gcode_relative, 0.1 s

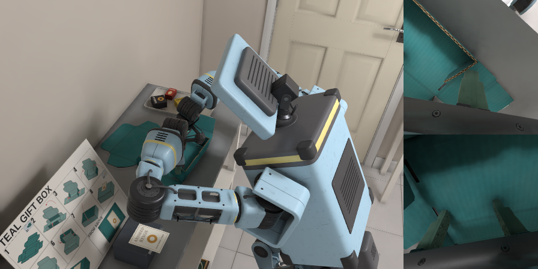R 524 -52 876, 22 1 -97, -3 100 0, 69. L 429 110 927, 0 -12 -99, -54 84 -10, 0. Base. Camera -81 1048 1975, 32 -70 -63, -89 -45 5

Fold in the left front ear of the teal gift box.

T1 G91 G1 X0.0 Y0.0 Z0.0 A0.0 B0.0 C0.0 S69.5
T2 G91 G1 X-2.0 Y-11.1 Z-2.0 A-1.7 B0.8 C3.3 S0.0
